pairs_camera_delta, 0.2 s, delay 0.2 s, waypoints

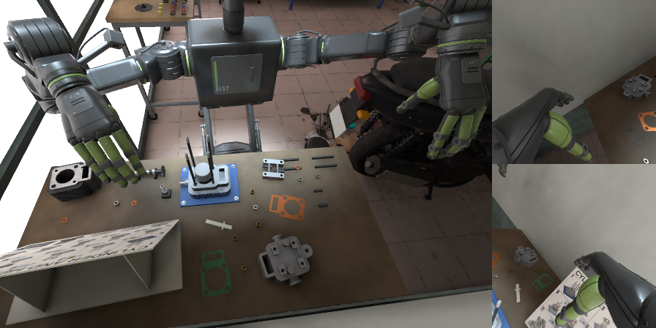R -219 -14 435, 21 69 69, 53 51 -67, 96, tips 15 -12 123, 21 106 124, 4 106 125, -13 107 122, -28 104 102. L 340 -69 451, -4 55 83, -17 -83 54, 96, tips 15 12 123, 21 -106 124, 4 -106 125, -13 -107 122, -28 -104 102. Base. Camera 1498, 3 -55 -83

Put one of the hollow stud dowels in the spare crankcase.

R: position x=-17 y=-31 z=+49 rotation rx=+15.2 ry=+0.3 rz=+2.2 thumb thumb_x=+0 thumb_y=+0 thumb_z=+0 index index_x=+0 index_y=+0 index_z=+0 middle middle_x=+0 middle_y=+0 middle_z=+0 ring ring_x=+0 ring_y=+0 ring_z=+0 little little_x=+0 little_y=+0 little_z=+0 | L: position x=+0 y=+0 z=+0 rotation rx=-0.1 ry=+0.0 rz=+0.0
